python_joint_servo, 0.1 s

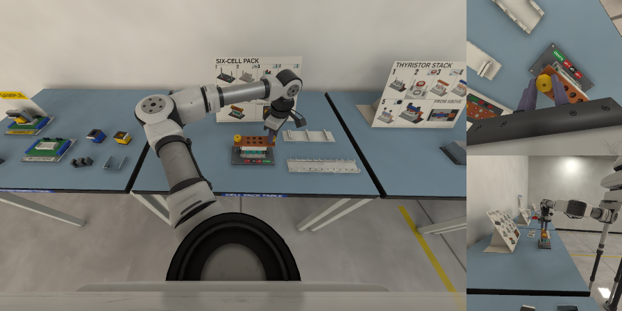R joints -35 97 87 108 83 91 53, 690 -158 935, 0 0 -100, -81 59 0, 27. Torso joints 625. Base. Head 0 53. Camera 244 0 1408, 60 0 -80, 0 -100 0
arm.servo_j([-0.615, 1.685, 1.515, 1.889, 1.444, 1.586, 0.919])
arm.gripper.move(0.027)
torso.move(0.625)
base.move(0.000, 0.000, 0.000)
head.move(0.000, 0.926)

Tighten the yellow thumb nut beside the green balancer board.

arm.servo_j([-0.621, 1.661, 1.495, 1.892, 1.456, 1.605, 1.427])
arm.gripper.move(0.000)
head.move(0.001, 0.924)
